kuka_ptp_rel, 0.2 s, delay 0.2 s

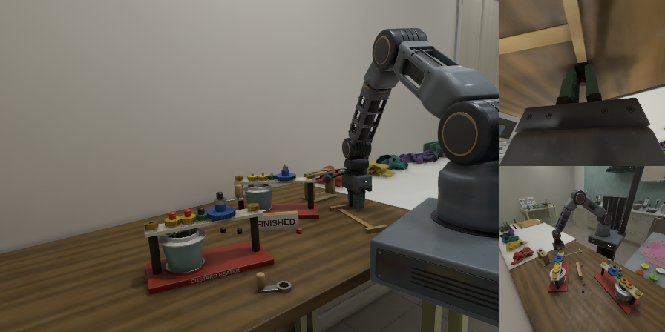R joints 35 48 100 0 32 -95, 443 -264 16, 0 0 -100, 87 -49 0, 14. Torso joints 576. Base. Camera -54 691 365, 71 -68 -19, -70 -71 -6

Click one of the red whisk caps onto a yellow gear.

PTP_REL {A1 -1.27, A2 -5.33, A3 0.65, A4 0.05, A5 4.56, A6 -5.11}
GRIP(7.1)
